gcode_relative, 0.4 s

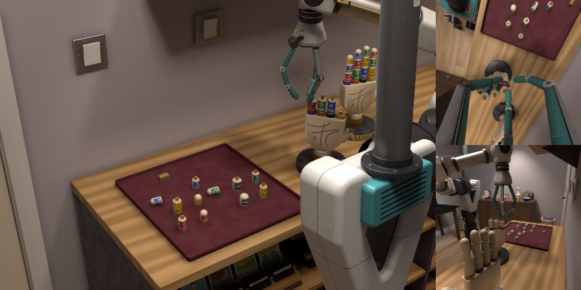R 557 -357 220, 1 -1 -100, 98 -21 2, 29, tips 0 -21 200, 18 10 199, -19 11 200. Base. Camera -454 647 873, 71 -51 -49, -59 -81 -1

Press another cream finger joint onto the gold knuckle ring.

G91 G1 X2.9 Y63.8 Z-24.0 A-0.3 B0.4 C15.7 S29.0
M100 (index) 0.9 0.0 1.0
